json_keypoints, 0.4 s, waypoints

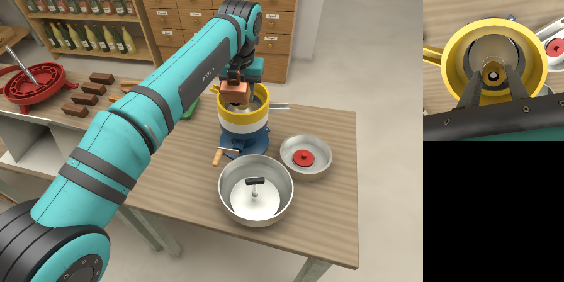R 834 -269 209, 0 0 -100, -8 -100 0, 39. Camera 274 -343 721, 60 20 -78, 18 -98 -12
{"arm": {"points": [833.9, -268.9, 329.5, 835.9, -239.5, 209.5, 831.4, -297.9, 209.4]}}

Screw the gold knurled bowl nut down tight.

{"arm": {"points": [833.5, -268.3, 329.5, 835.3, -235.7, 209.6, 832.0, -300.3, 209.4]}}
